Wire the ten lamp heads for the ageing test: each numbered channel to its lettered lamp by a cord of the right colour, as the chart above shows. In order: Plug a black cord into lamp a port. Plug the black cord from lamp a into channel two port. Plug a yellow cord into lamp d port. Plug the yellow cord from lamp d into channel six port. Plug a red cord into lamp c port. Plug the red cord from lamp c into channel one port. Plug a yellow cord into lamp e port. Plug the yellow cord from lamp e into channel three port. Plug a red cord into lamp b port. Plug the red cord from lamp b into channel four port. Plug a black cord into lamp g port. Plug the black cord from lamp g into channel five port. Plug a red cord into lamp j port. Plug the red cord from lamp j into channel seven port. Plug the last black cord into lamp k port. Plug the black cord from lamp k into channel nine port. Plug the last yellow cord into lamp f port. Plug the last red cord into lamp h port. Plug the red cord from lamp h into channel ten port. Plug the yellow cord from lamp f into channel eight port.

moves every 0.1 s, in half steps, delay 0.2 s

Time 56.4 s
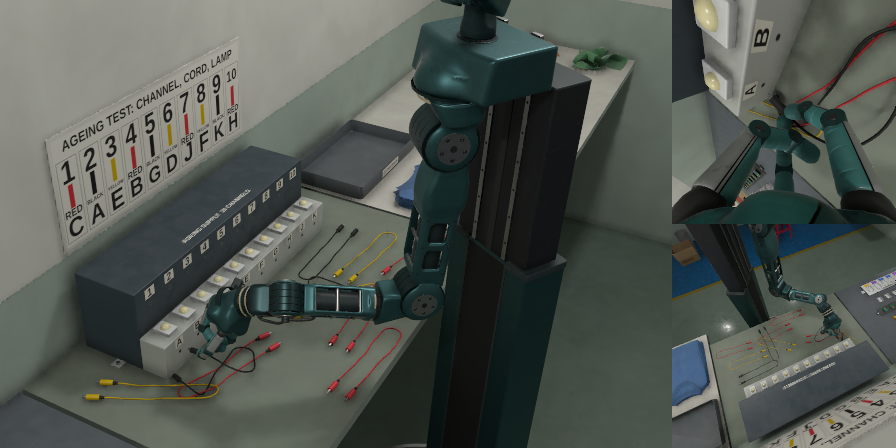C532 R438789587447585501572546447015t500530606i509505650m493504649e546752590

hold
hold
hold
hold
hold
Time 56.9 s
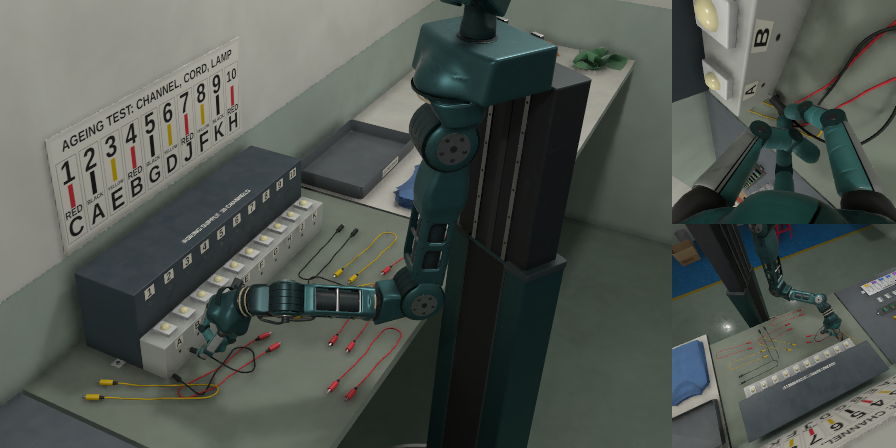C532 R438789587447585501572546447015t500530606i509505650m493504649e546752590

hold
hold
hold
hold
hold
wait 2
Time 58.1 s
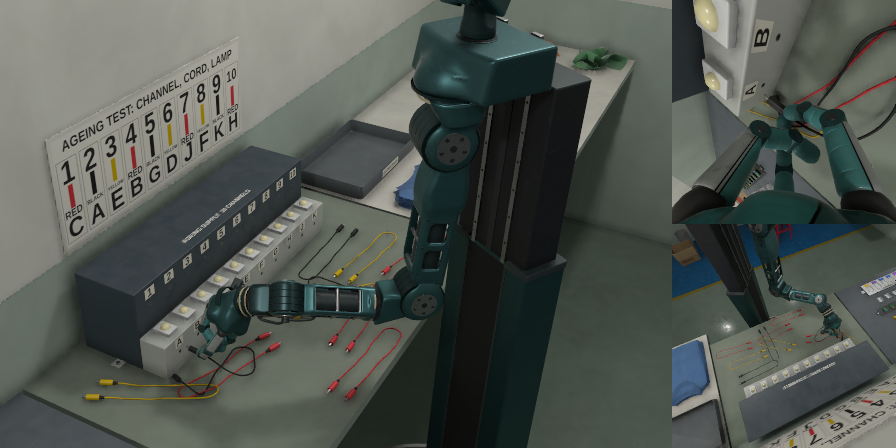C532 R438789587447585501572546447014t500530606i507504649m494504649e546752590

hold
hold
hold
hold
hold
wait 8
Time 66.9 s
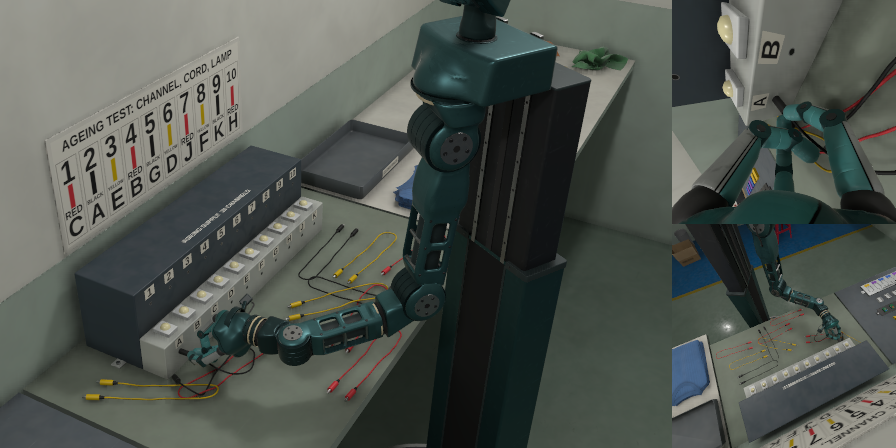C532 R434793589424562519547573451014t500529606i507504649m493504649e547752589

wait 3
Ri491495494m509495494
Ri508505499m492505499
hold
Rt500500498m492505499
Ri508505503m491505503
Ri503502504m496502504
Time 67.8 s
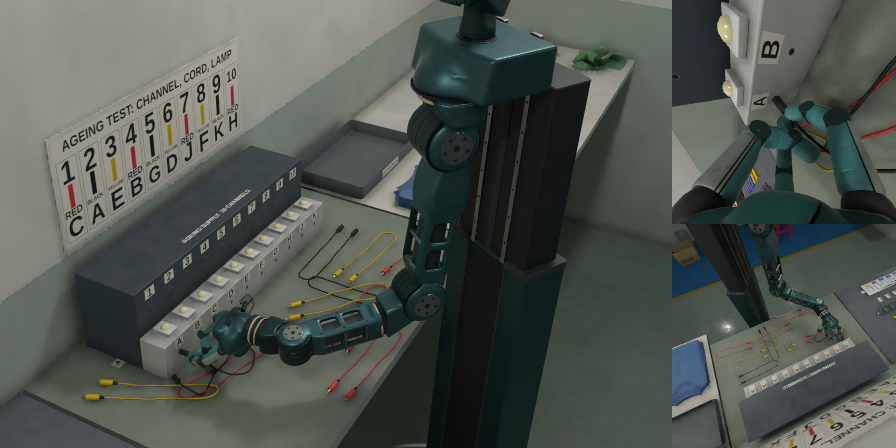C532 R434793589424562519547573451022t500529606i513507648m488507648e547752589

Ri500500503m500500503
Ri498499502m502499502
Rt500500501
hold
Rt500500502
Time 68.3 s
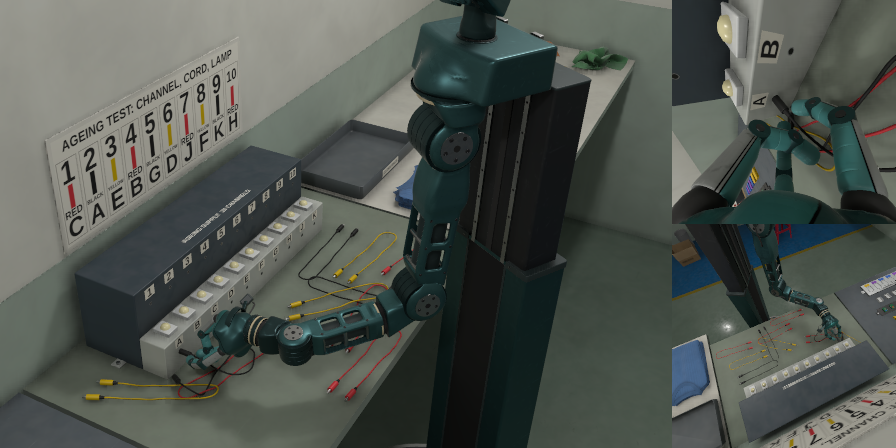C532 R434793589424562519547573451028t500529604i516509652m484509652e547752589

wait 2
R502478497503498500500
R504456495508496499500
R504448491526488495500
R504454488549478492500
R500468487563472490500
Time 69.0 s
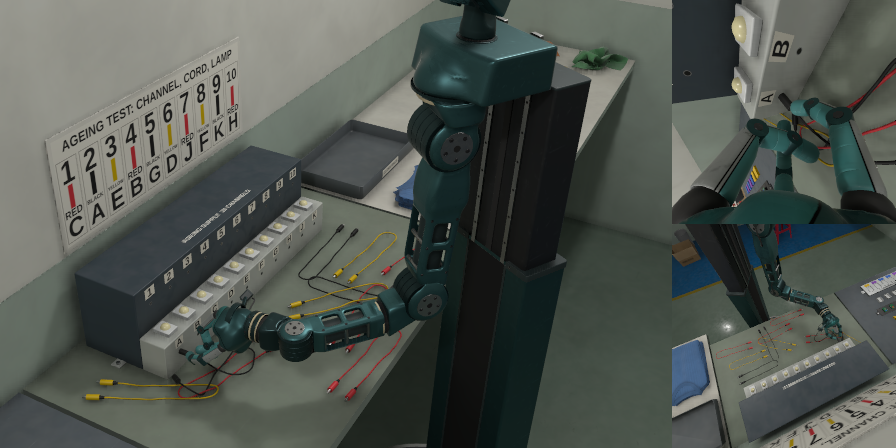C532 R434788589424562520548574454028t500529607i516509652m484509652e548752590

R497480488568470489500
R495490486571470489500
R498494486573470490500
R500498487573472490500
R498500489573474490500
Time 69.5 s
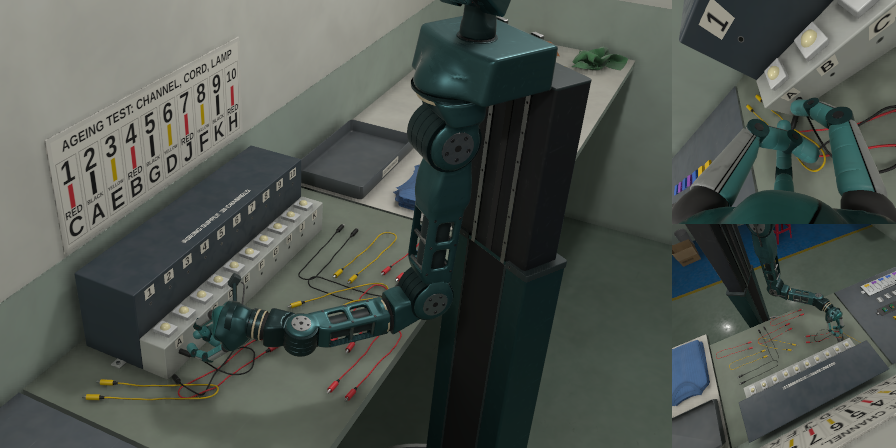C532 R434781586423554534560580508027t500529607i516509652m484509652e550752590

R498500489572474491500
R498500489572474491500
R499502492572474491500
R499500492573474493500
R499502494573476493500
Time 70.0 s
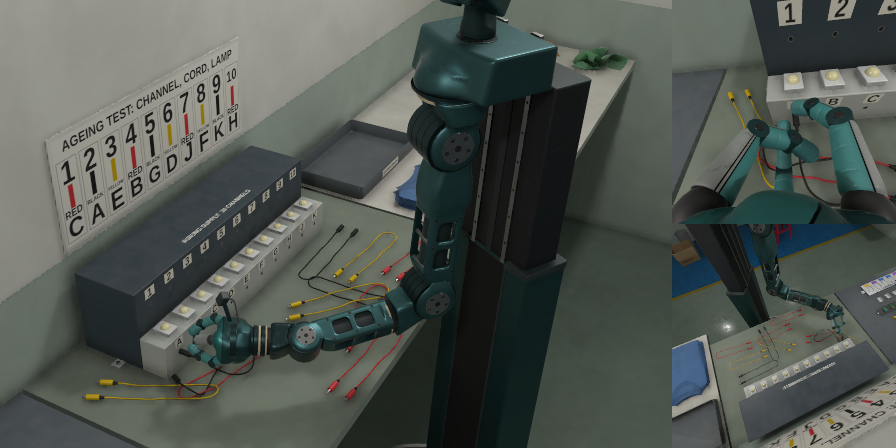C532 R434780583418535545557549566027t500529607i516509652m484509652e552752591

R499500494573476493500
R501500496573476493500
R500500497575476494500
R500500497574476495500
R498500499574476495500
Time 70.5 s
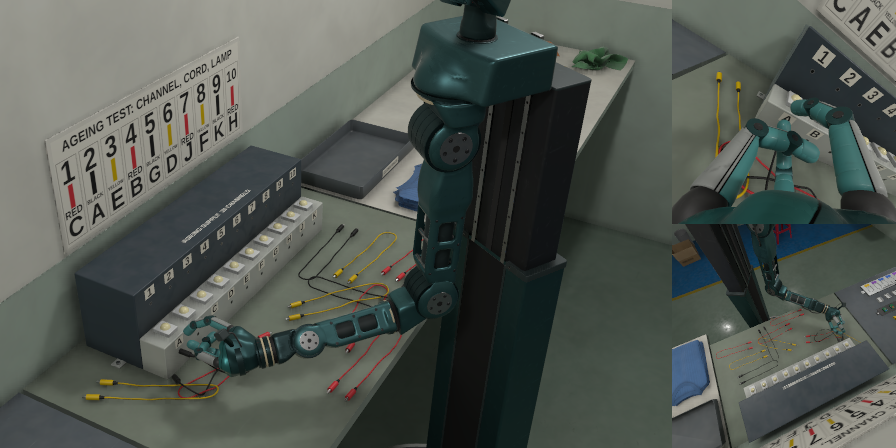C532 R433779582410511541541491591027t500529607i516509652m484509652e553752591

R499500502572476494500
R499498502573478493500
R498498503575478494500
R498496503575476494500
R498494503573476493500
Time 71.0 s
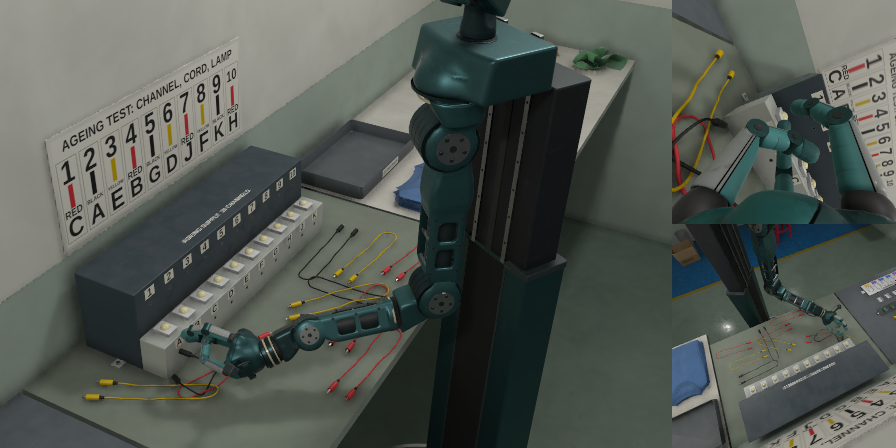C532 R433779581403494523521433571027t500529607i516509652m484509652e555752591

R498492503573476493500
R496492505573476493500
R496490505572476491500
R496488505573476490500
R496486502573476490500
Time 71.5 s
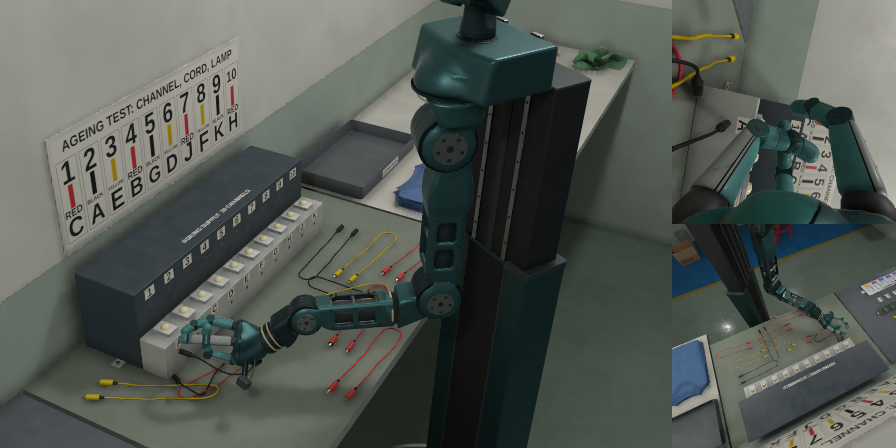C532 R432777581400494496506402517027t500529607i516509652m484509652e556752591

R494486501573476490500
R493484500572476487500
R493482500572478484500
R494482498572478484500
R494482495572478481500
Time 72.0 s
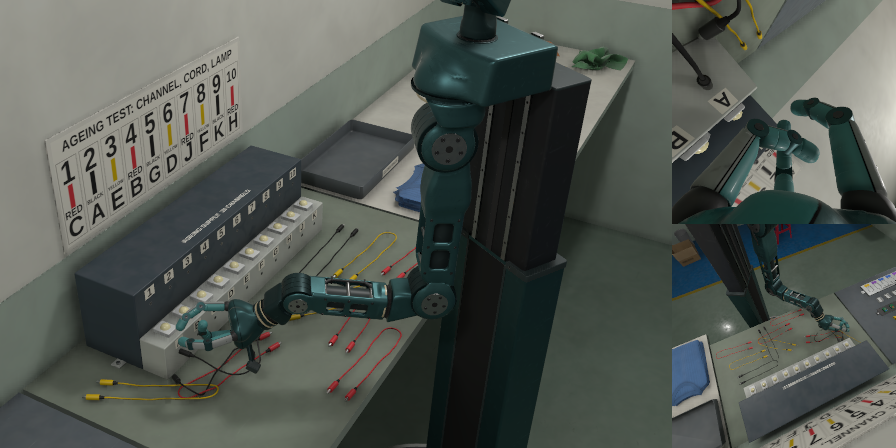C532 R431774581405517474499414448027t500529607i516509652m484509652e551752591

R492480494571480479500
R492478491571482476500
R490478490570484470500
R490480487569486465500
R488480486567490461500
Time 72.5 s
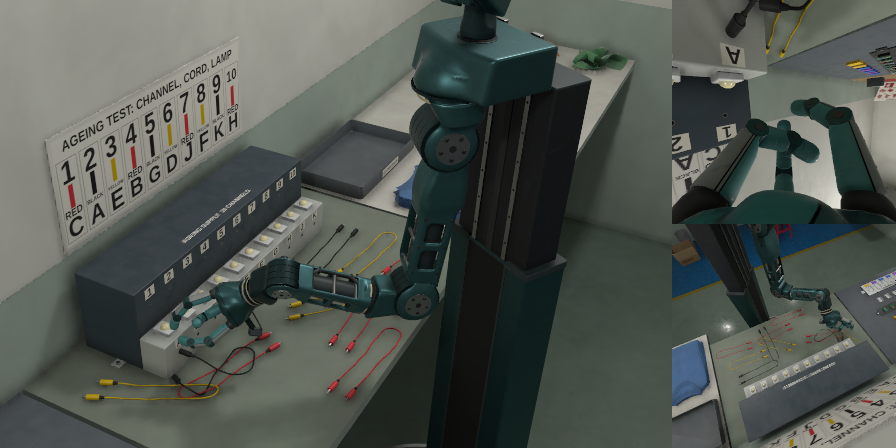C532 R430771580415547477500456410027t500529607i516509652m484509652e542752589

R488482483562496454500
R488482483559500449500
R488484483553504447500
R488486486548506446500
R488490489540508450500
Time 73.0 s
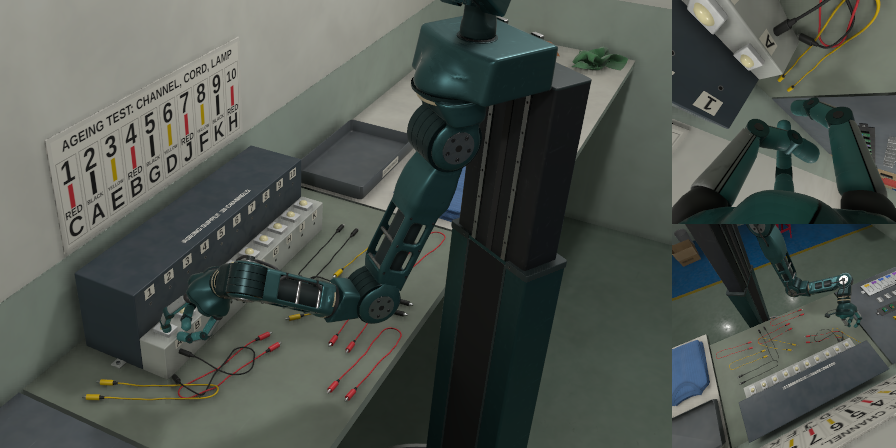C532 R428767577440580508502512401027t500529607i516509652m484509652e520746578

R490492490532508454500
R492496494523504462500
R494500495517502470500
R495500496514502475500
R497496498513502480500
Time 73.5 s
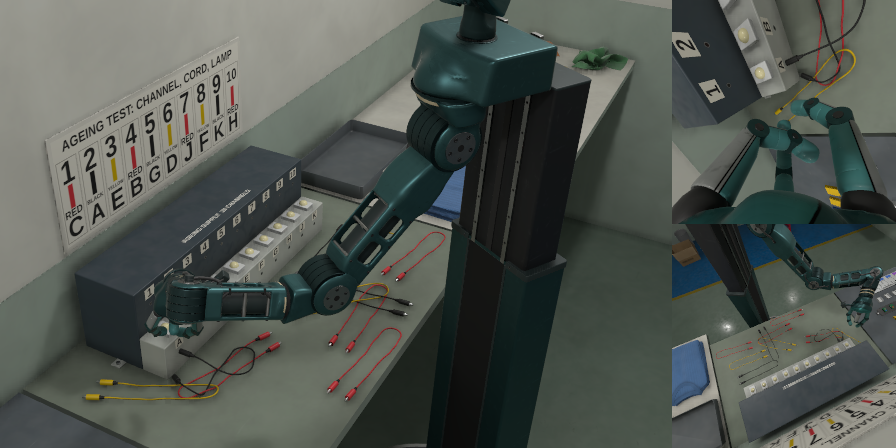C532 R426764575478589539509542410027t500529607i516509652m484509652e499730565

R498496499507500488500
hold
hold
R500500500500500500500
hold
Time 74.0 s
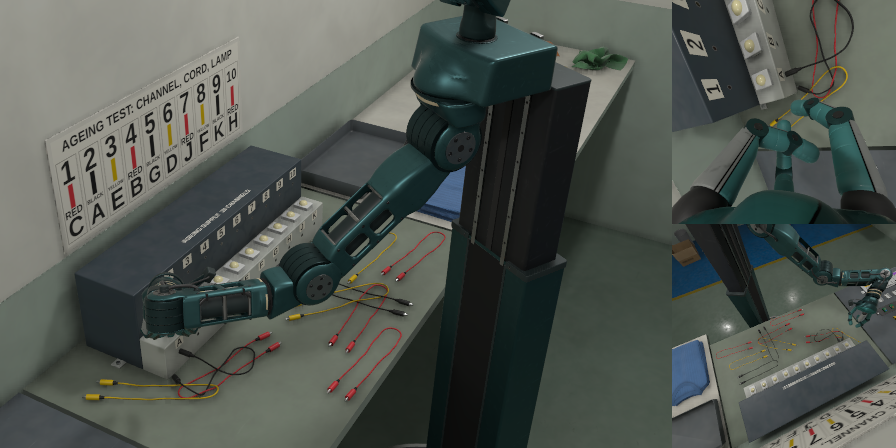C532 R426764575491588547515548414027t500529607i516509652m484509652e493722562

hold
R500502500
R500510500e500510500
R500524500e500524500
R500540500e500538500
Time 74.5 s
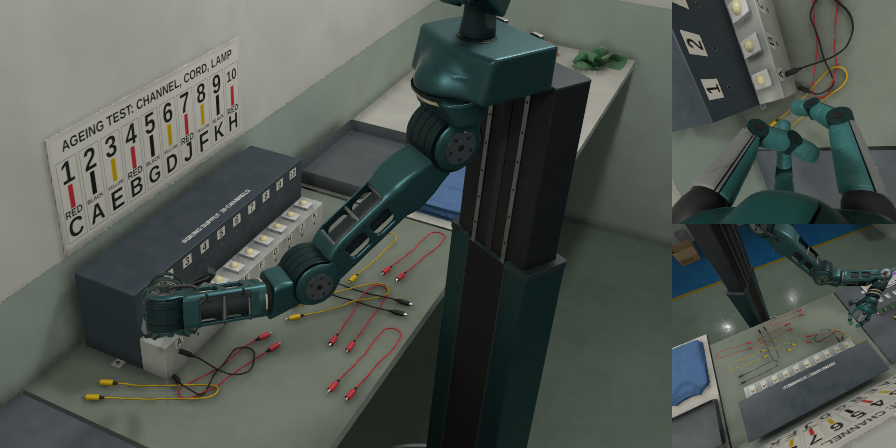C532 R426764575492588547515548414027t500529607i516509652m484509652e493722562

R499552502e500544500
R499554502e500544500
R500546500e500542500
R500540500e500542500
R500540500e500544500
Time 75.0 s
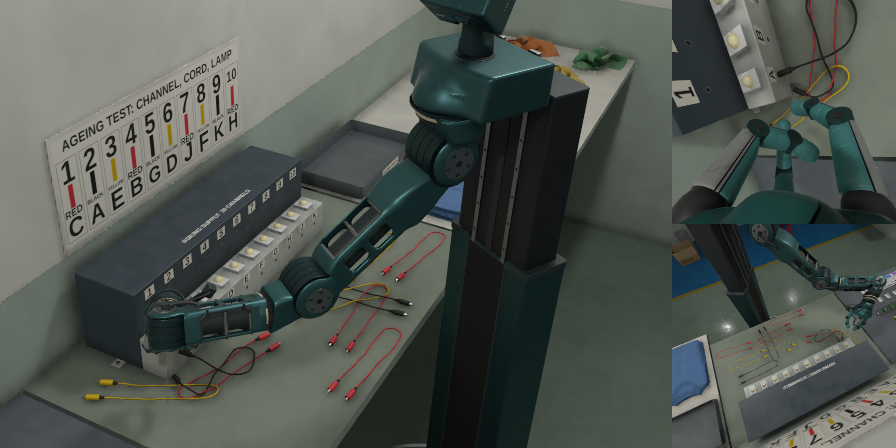C532 R426775575492588547515548414027t500529607i516509652m484509652e493731562

R500544500e500544500
R500538500e500544500
R500522500e500536500
hold
hold
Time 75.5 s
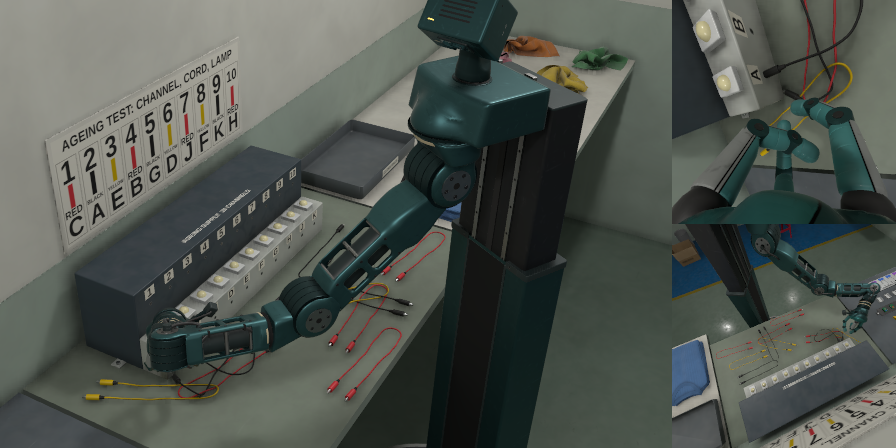C532 R426785575492588547515548414027t500529607i516509652m484509652e493742562

hold
hold
hold
R501518498
R504532498
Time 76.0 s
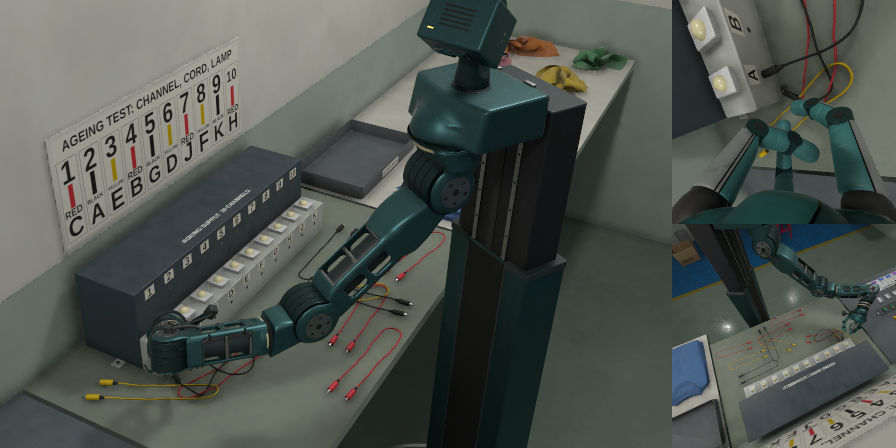C532 R426786575492588547515548414027t500529607i516509652m484509652e493744562

R503538500
R501532498
R500522500
R500512500
R500504500
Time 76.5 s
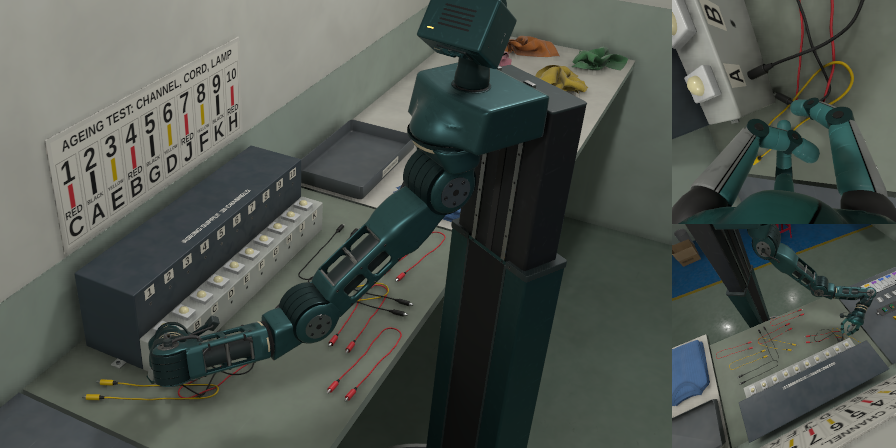C532 R427793575492588547515548414027t500529607i516509652m484509652e493744562

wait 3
Ri503502501m497502501
hold
Rm497501500
Ri501501500
hold
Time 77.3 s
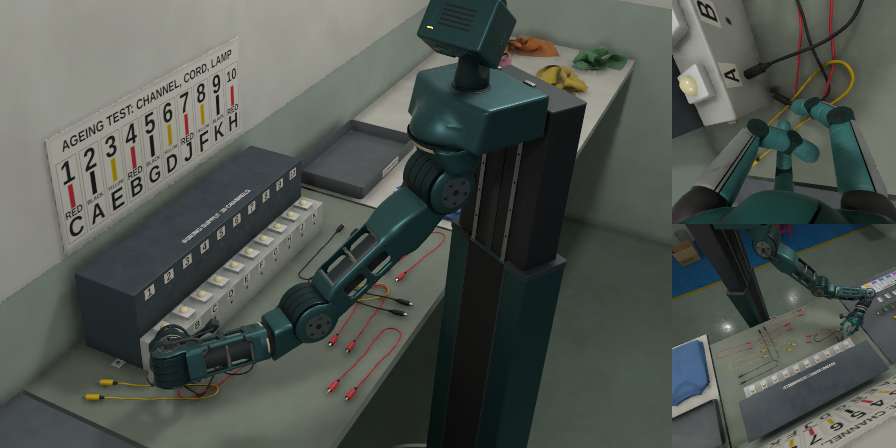C532 R427794575492588547515548414030t500529607i518510653m482510653e493744561

hold
hold
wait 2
R496510512500490500500
R494522525500478500500
R493532532501472498500
